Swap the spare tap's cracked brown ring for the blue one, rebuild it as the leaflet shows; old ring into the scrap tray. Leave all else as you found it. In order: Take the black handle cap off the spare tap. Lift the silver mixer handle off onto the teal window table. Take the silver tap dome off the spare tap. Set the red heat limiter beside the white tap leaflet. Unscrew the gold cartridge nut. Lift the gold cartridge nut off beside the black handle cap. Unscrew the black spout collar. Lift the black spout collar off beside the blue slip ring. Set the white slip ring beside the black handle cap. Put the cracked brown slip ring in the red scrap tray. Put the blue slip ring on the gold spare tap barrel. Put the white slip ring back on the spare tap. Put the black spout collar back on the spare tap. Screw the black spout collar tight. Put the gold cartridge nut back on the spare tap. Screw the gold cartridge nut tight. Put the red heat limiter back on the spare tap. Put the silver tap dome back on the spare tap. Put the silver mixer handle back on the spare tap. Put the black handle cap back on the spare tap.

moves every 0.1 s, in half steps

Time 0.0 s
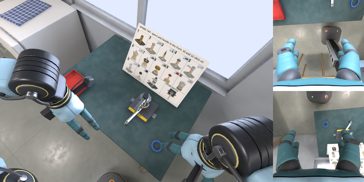C560 R540604256500600500425500566112t519434631i519566631m481566631r481434631e555542181 L460609285500600500575500434112t519566631i519434631m481434631r481566631e386567270

R500500496 L500498496
L512498495499508492500
L531500491495522476500
L557498492493536456500
L582492497489548437500
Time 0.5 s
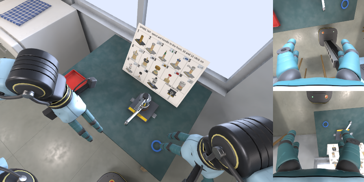C560 R540605256500600500425500566112t519434631i519566631m481566631r481434631e555542182 L466609284513599497566489426112t519566631i519434631m481434631r481566631e386571272

R500498498 L595486508486548425500
L602482517480542424500
L597488524474524442500
L593498524469506471500
L587508523468492497500
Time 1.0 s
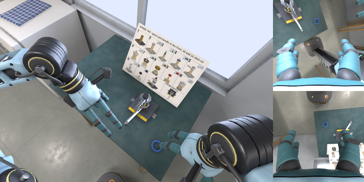C560 R539604257500600500425500566112t519434631i519566631m481566631r481434631e555542181 L484607288546586476541456420112t519566631i519434631m481434631r481566631e387582280

L582518517475480525500
L574526514483468548500
L560526516495454569500e652356492
L544520519509442580500e656388493
L525508524520434578500e634426496
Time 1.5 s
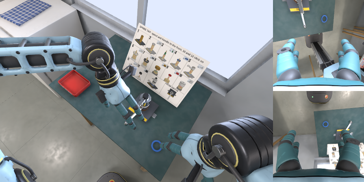C560 R540604256500600500425500566112t519434631i519566631m481566631r481434631e555542182 L495611292518596478574472438112t519566631i519434631m481434631r481566631e410553279

L509498527530430569500e609458500
L495488533536428556500e577478504
L486484538537426544500e555494508
L484488540531428525500e524510518
L488496536523436508500e495526525
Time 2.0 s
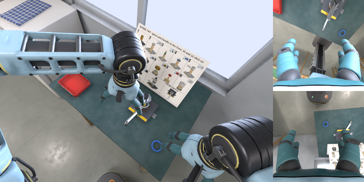C560 R540604256500600500425500566112t519434631i519566631m481566631r481434631e555542181 L494609300490600500597509480112t519566631i519434631m481434631r481566631e425548280

L496504523509454489500e473538531
L503510508500474480500e467540528
Le472530519
L504504496497496488500
hold
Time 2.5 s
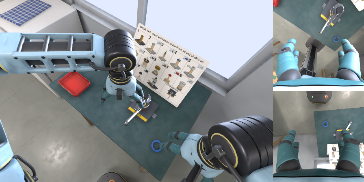C560 R540604256500600500425500566112t519434631i519566631m481566631r481434631e555542181 L494611302499600500600501495112t519566631i519434631m481434631r481566631e420554284

hold
hold
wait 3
L499498494
hold
hold
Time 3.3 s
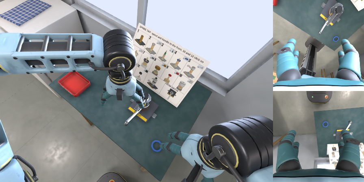C560 R540604256500600500425500566112t519434631i519566631m481566631r481434631e555542181 L494611302500600500600500495112t519566631i519434631m481434631r481566631e420554284

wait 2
L498498498
L490494505502496500500
L477488514504492498500e483498492
L462482524506486497500e468498487
L447476534508482495500e456500483
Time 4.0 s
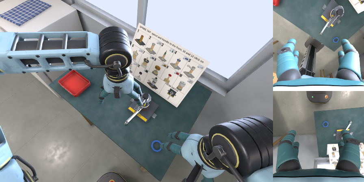C560 R540604256500600500425500566112t519434631i519566631m481566631r481434631e555542181 L492610304501600501600499499112t519566631i519434631m481434631r481566631e417554283

L434474541507478493500e443504478
L421472547507474491500e433510475
L409472548505470489500e424518470
L400476547503468488500e418528469
L396484541500466484500e414540469
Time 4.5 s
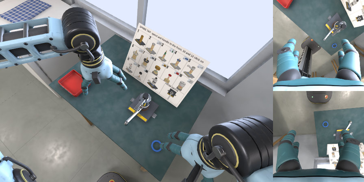C560 R540604256500600500425500566112t519434631i519566631m481566631r481434631e555542181 L477605313507600505598492516112t519566631i519434631m481434631r481566631e403557278

L397494535498468482500e414552471
L406506526496470480500e419566476
L419518517492476479500e426578482
L438530507488482477500e439588490
L462538498485490475500e452598501
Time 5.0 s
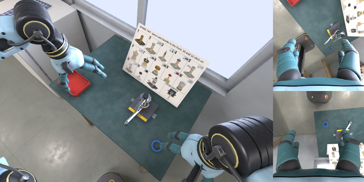C560 R540604256500600500425500566112t519434631i519566631m481566631r481434631e555542181 L459606319521598504591479535112t519566631i519434631m481434631r481566631e387571274

L489544489486498477500e469600513
L516544482486508479500e487598526
L541542473486516483500e504598540
L559538470489522487500e524588554
L573532468487526491500
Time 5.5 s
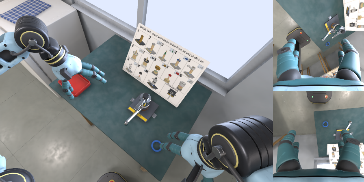C560 R540604256500600500425500566112t519434631i519566631m481566631r481434631e556542181 L461614316535593493589469534112t519566631i519434631m481434631r481566631e384589278

L581524469490530497500e559558566
Re500498504 L583514467492532503500e569534565
Re500500504 L581506467497534508500e575512562
L575498468503532514500e578490554
L565490471510530521500e578472548
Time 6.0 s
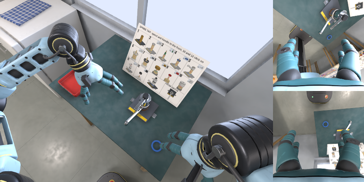C560 R540604256500600500425500566112t519434631i519566631m481566631r481434631e556542181 L477618310531593482595472516112t519566631i519434631m481434631r481566631e396596290

L556486474514526523500e568456537
L544482481519522524500e565448529
L531478487521518526500e556444520
L521476492521514526500e550442513
L514476497521510524500e539444506
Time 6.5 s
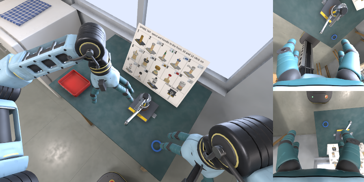C560 R540604256500600500425500566112t519434631i519566631m481566631r481434631e555542181 L485615307512599489599487499112t519566631i519434631m481434631r481566631e409587296

L508478499518506520500e532448501
L504480502516504516500e526458499
L502484502513502513500e520466498
L500488500511502509500e514476499
L500492498507500505500
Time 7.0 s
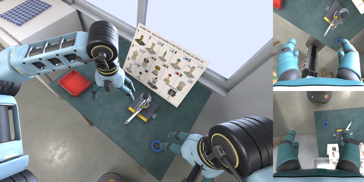C560 R540604256500600500425500566112t519434631i519566631m481566631r481434631e555542181 L486611308501600499600499496112t519566631i519434631m481434631r481566631e413579296

hold
hold
hold
B501502502
B507509513
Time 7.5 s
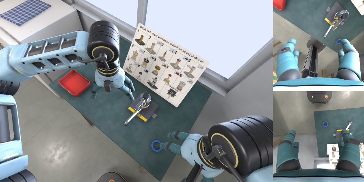C560 R539604257500600500425500566112t519434631i519566631m481566631r481434631e555542182 L485611309500600500600500496112t519566631i519434631m481434631r481566631e413578296

B516521531
L497502506 B526533548
B532542560
B534546565
B531544562
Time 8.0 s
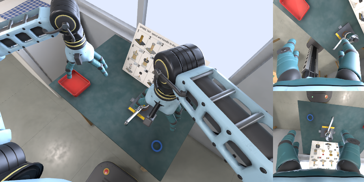C560 R518605293500600499414500550112t519434631i519566631m481566631r481434631e549542217 L455612334500600499599500515112t519566631i519434631m481434631r481566631e390578306

B526536551
B518524535
B509511517
hold
hold
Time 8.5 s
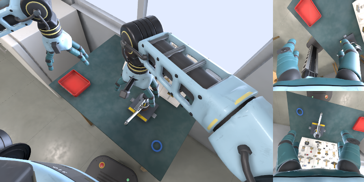C560 R506604306500600500410500543112t519434631i519566631m481566631r481434631e543542238 L440611341500600500597500523112t519566631i519434631m481434631r481566631e374578310

hold
hold
hold
hold
hold
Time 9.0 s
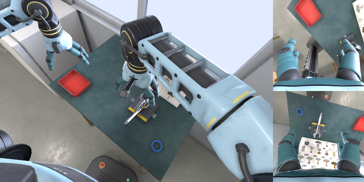C560 R506604306500600499410500543112t519434631i519566631m481566631r481434631e542542239 L440611342500600500597500523112t519566631i519434631m481434631r481566631e374578309

hold
hold
hold
hold
hold
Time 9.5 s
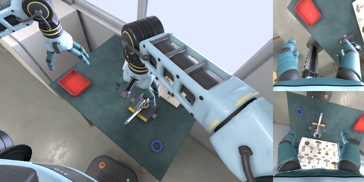C560 R506604306500600500410500543112t519434631i519566631m481566631r481434631e542542238 L440611341500600500597500523112t519566631i519434631m481434631r481566631e374578310

hold
R515504488500474500500t500512500i500488500m500488500r500512500 L529508491500486500500t500488500i500512500m500512500r500488500
R528510481500446500500 L557518488500470500500
R545520473500412500500t500511500i500489500m500489500r500511500 L593530484500450500500t500489500i500511500m500511500r500489500
R559524468500388500500t500510499i500490499m500490499r500510499 L616540479500436500500t500489499i500510499m500510499r500490499
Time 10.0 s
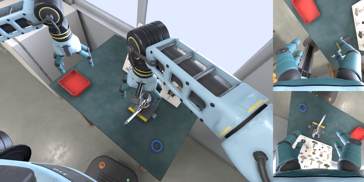C560 R510606304500600500401500515090t519447631i519554632m481554632r481446632e547543237 L449614340500600500592500539091t519553631i519446631m481446631r481554631e379577312

R567528465500372500500t500511500i500490500m500490500r500510500 L632544478500428500500t500489500i500511500m500511500r500489500
R568528463500366500500t500511500i500489500m500489500r500511500 L636548475500424500500t500489500i500511500m500511500r500489500e606476533
R566530461500362500500t500512500i500489500m500489500r500511500 L638548475500422500500t500488500i500512500m500512500r500488500
R566530461500362500500t500511500i500489500m500489500r500511500e573548470 L638550473502422498500t500488500i500511500m500511500r500489500
R566530461500362500500t500512500i500489500m500489500r500511500e569548466 L638548473502420498500t500488500i500511500m500511500r500489500
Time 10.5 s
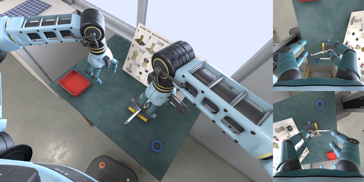C560 R523612297500600500427500432057t519465631i519538631m481538631r481462631e563552233 L475623336499600499562501579056t519534631i519462631m481462631r481538631e399572318

R566530461500362500500t500510500i500488500m500488500r500512500e565550465 L638548473502422498500t500488500i500512500m500512500r500488500
R566532461500362500500t500505500i500490500m500490500r500510500e560552463 L638548475502420498500t500495500i500512500m500512500r500488500
R566536461500362498500t500504500i500495500m500495500r500505500 L638550475502422498500t500495500i500505500m500505500r500495500
R566544461500362498500t500504499i500496499m500496499r500504499 L640550475502422498500t500499500i500502500m500502500r500498500
R566554461500362498500t500509498i500488497m500488497r500512497 L638550475502422498500t500493499i500509498m500509498r500491498
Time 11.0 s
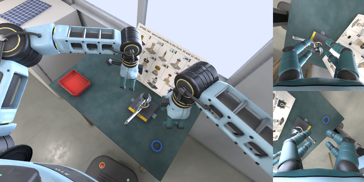C560 R536619290500600500511500401036t519475631i519527631m481527631r481473631e575562225 L502633332499600500514501599036t519525631i519473631m481473631r481527631e424573319

R564572463500364498500t500500499i500498500m500498500r500502500 L636548475502422498500t500499500i500502500m500502500r500498500
R561592465500372500500t500497500e542568461 L628548476502426498500t500494499i500510498m500510498r500490498
R547610471500396500500t500496501i500504501m500504501r500496501e533562470 L601550481502442498500t500502500i500499500m500499500r500501500
R534618478500422500500e524554481 L569550487502460498500
R519608486500454498500e515540494 L535538492502478498500i500496501m500496501r500504501
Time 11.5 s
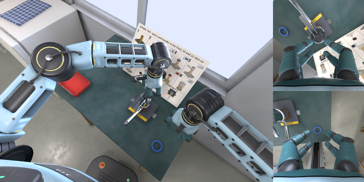C560 R547638284499600500575500434035t519474631i519525631m481525631r481475631e583575218 L523643329498600500473500596030t519523631i519478631m481478631r481522631e448580312

R505588491500476498500 L514524497
R500556496
hold
R498510498
hold
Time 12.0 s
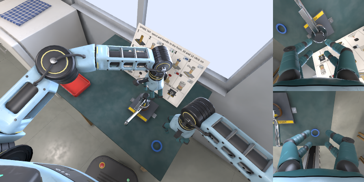C560 R548648284500600499579500439035t519474631i519526631m481526631r481474631e584579218 L524645329499600500471500596032t519524631i519476631m481476631r481524631e450582311

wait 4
R496498498 L496498500
L494498501
hold
R496498498
hold
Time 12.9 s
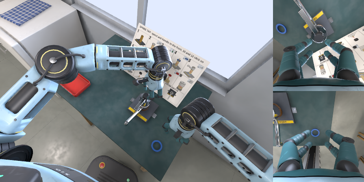C560 R548648284500600500579500439035t519474631i519526631m481526631r481474631e584579218 L524645329499600500471500596032t519524631i519476631m481476631r481524631e450581311

hold
L494518501
L494534503
L494544503
L494538501
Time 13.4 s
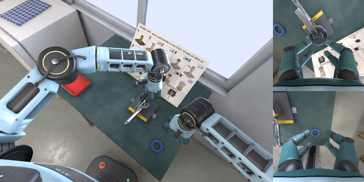C560 R548648284500600500579500439035t519474631i519526631m481526631r481474631e584579218 L524649330499600500471500596032t519524631i519476631m481476631r481524631e450583312

L496526498
hold
hold
hold
hold
L496500498500498498500t500489500i500512500m500512500r500488500
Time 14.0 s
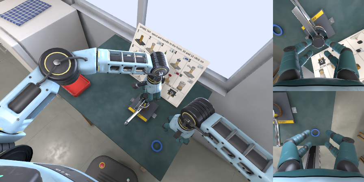C560 R548648284500600500579500439035t519474631i519526631m481526631r481474631e584579218 L524652330499600500471500596031t519524631i519476631m481476631r481524631e450585312

hold
Lt500498500i500503499m500503499r500497499
L498500498500500500500t500493496i500515493m500510494r500490494
Lt500485492i500527486m500521488r500479488
Lt500480490i500532482m500526485r500474485
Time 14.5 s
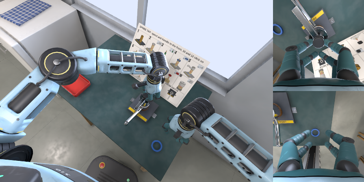C560 R548648284500600499579500439035t519474631i519526631m481526631r481474631e584579218 L524652329500600500470500595021t519518630i519481631m481494626r481506626e450585312

Li500531484m500518490r500482490
Lt500479491i500533483m500518490r500482490
hold
L496496500
L496490500
L496484500
L496482498
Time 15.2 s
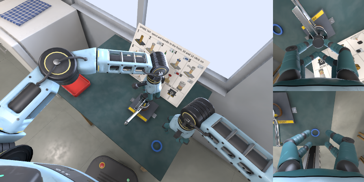C560 R548648284500600499579500439035t519474631i519526631m481526631r481474631e584579218 L524652330500600500470500595020t519517630i519481631m481495626r481505626e450585312

L496482498
L496488498
L498490498
L498492498
L498490498
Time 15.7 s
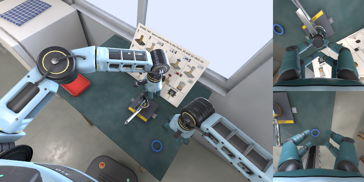C560 R548648284500600499579500439035t519474631i519526631m481526631r481474631e584579218 L524649330500600500470500595020t519517630i519481631m481495626r481505626e449583312

L498476498
R496496500 L494460499
R490480505 L475444507500494500500
R484464516502500500500 L449438515500486500500
R464464540504500498500 L415450529500474500500
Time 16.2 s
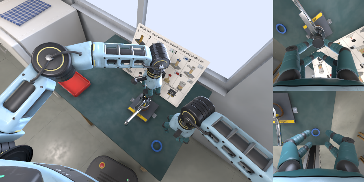C560 R547646284500600500579500439035t519474631i519526631m481526631r481474631e584578219 L521642330500600500468500595020t519517630i519481631m481495626r481505626e447579313

R447474564 L385470538500464500500
R431488584506498495500 L364490547498458500500
R424494595506498495500 L356504550498456500500
R420498597508498495500 L358522549498456502500
R420498595508500497500e435488604 L364540547498458502500e389500516
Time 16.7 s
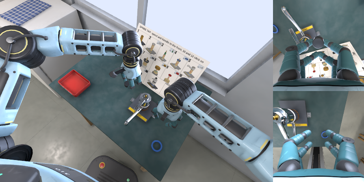C560 R535643300503600502579499439035t519474631i519526631m481526631r481474631e576574236 L498639339501600500445500583020t519517630i519481631m481495626r481505626e424574320

R420500595508500497500e428492598 L378566541498462502500
R422500595508500497500 L393590536500466502500
R425502592508498495500 L416616525500474502500
R431508586508498497500 L441632516500482502500
R449520564 L465640508
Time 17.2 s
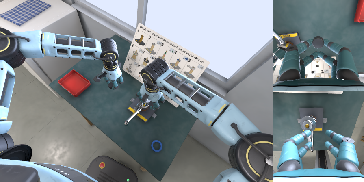C560 R521643318505600505580499440035t519474631i519526631m481526631r481474631e562573254 L478657346500600500428500570020t519517630i519481631m481495626r481505626e409579322

R466530540506500499500 L482638502500494500500
R484528520 L494618499
L498594496
R498508500 L500560496
Lt500481492i500534482
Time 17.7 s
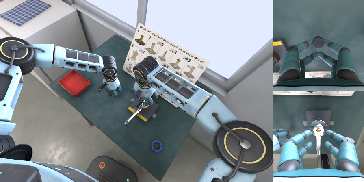C560 R516647324506600507580500440035t519474631i519526631m481526631r481474631e557576259 L476679347500600499426500568020t519517630i519481631m481495626r481505626e411589324

hold
hold
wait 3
L502498498
R504500496 L504498496
hold
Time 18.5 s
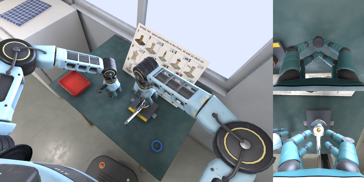C560 R516648324506600508580500440035t519474631i519526631m481526631r481474631e557576259 L476681347500600500426500568020t519517630i519482631m481495626r481505626e412590324

L504498496
R502498496
hold
hold
hold
R498516496 L498512498
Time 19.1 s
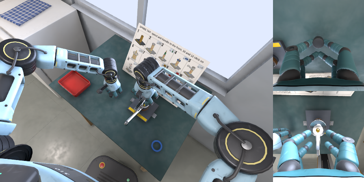C560 R517648323506600508580500440035t519474631i519526631m481526631r481474631e558576258 L476681346500600500426500568020t519517630i519482631m481495626r481505626e412590324

R496532496 L498526498
R496540496 L498532498
R498538496 L500528498
R500526496 L500518498
hold
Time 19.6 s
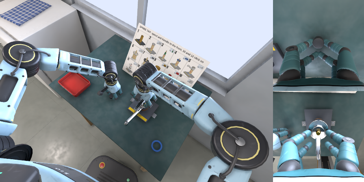C560 R516654323506600508580500440035t519474631i519526631m481526631r481474631e557579260 L476686347500600500426500568020t519517630i519482631m481495626r481505626e413593325

hold
hold
hold
Rt500512500i500488500m500488500r500512500 Lt500490497i500518493m500509496r500491496
R500498498500498500500 Lt500499500i500499500m500499500r500499500
Rt500509500i500488500m500488500r500512500 Lt500502500i500498500m500498500r500502500
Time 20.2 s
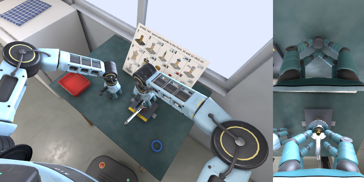C560 R516654323506600508580500440027t519479632i519522632m481518631r481482631e557579260 L476686347500600500426500568022t519518630i519480631m481494627r481506627e413593325

R500500498500500500500t500504498i500492497m500496498r500504498 Lt500504500i500496500m500496500r500504500
Rt500511495i500480492m500489494r500512494 Lt500511500i500491500m500486502r500515502
Rt500518491i500470485m500479488r500521488 Lt500516501i500486500m500478504r500522504
Rt500519491i500469484m500479488r500522488 Lt500511501i500490500m500479504r500521504
R500498498i500470485m500480489r500520489 Lm500485502r500515502
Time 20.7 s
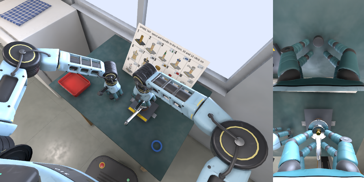C560 R516655323506600507580500440024t518480630i519521631m481513629r481487629e557579260 L476686347500600500426500568049t519533631i519468631m481475630r481525630e413593325

R500496498496500502500t500518493m500480490
R500492498492500505500i500471486r500519490 Lm500496500r500504500
R502490500491500507500
R502486500491500509500 L500494498r500502500
R502480498491500507500 L500472498m500499500
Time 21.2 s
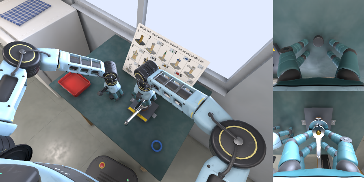C560 R516653323503600503580500440024t518480630i519521631m481513629r481487629e557580260 L476686347500600500426500568052t519534631i519466631m481467631r481533631e413593325

R500470498493500507500 L500442498
R500452498 L500408498e483452494
R504436496498502502500i500470485 L502382496
R518428484500514500500 L509366493500504502500
R537430468500530500500e524460465 L521362486498508502500
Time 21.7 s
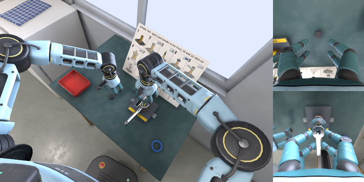C560 R517645323500600500579500439024t518480630i519520631m481513629r481487629e558577259 L476670347500600500427500568052t519534631i519466631m481467631r481534631e409584323

R567446447500552500500 L542366479498516502500
R591470430500570500500 L563378469498522500500
R608490418498584500500 L588398460500530500500
R615506411498590500500 L606418452500536500500
R613524411498590500500 L619444445500540500500
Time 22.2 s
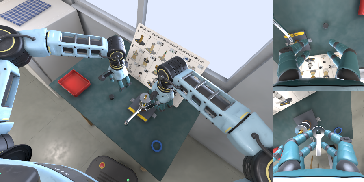C560 R533638311500600501545501411024t518480630i519520631m481513629r481487629e570572244 L489647342500600500437500578052t519534631i519466631m481467631r481534631e417576321

R607542414498586500500e562512407 L624466440500544500500
R596568421498578500500i500470484m500481491r500518491e552522420 L628484440500546500500
R581592433498566500500 L626498440500544500500
R561612449498550500500 L609524448500538498500
R542626463498536500500 L584550459500530498500
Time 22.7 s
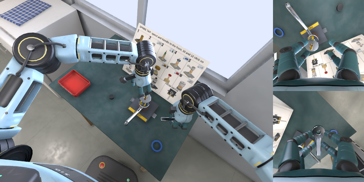C560 R552652297499600501497500400024t518480630i519520631m481513629r481487629e580576229 L513644331499600500462500593052t519534631i519466631m481466631r481534631e439578316

R524634475498522498500e517566504 L550560475
R511632487500512498500 L523554488
R501614494 L506536495
R498590496 L498520498
R498556496e500534514
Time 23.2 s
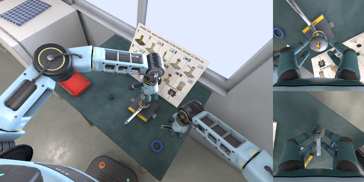C560 R555676295500600499486499401024t518480630i519520631m481513629r481487629e582587231 L520653328499600500470500595052t519534631i519466631m481466631r481534631e446584315

R498530496e501522506
hold
hold
R496498500
hold
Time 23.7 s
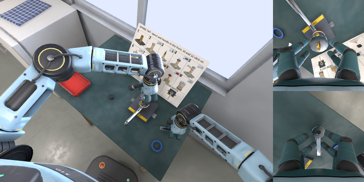C560 R555680294500600500487500401024t518480630i519520631m481513629r481487629e583590231 L520653328499600500470500595052t519534631i519466631m481466631r481534631e446584315

hold
hold
R496498500 L496500498
R494496501 L494500499
Ri499470484m499482492r499518492
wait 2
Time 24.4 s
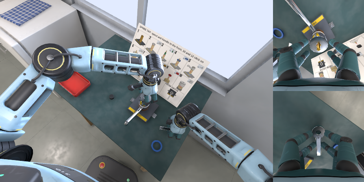C560 R554679295500600500487500401024t518480630i519520631m481513629r481487629e582590232 L519653328499600500470500595052t519534631i519466631m481466631r481534631e445584315

hold
R498516500 L498518500
R498534502 L496538500
R498542502 L496548500
R498538502 L496544500
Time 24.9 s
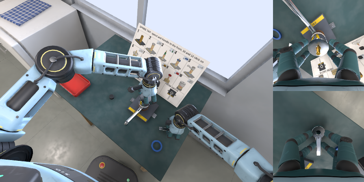C560 R555684295500600500487500401024t518480630i519520631m481513629r481487629e582592233 L519659328499600500470500595052t519534631i519466631m481466631r481534631e446586315

R496524500 L498530498
hold
hold
L496500498
hold
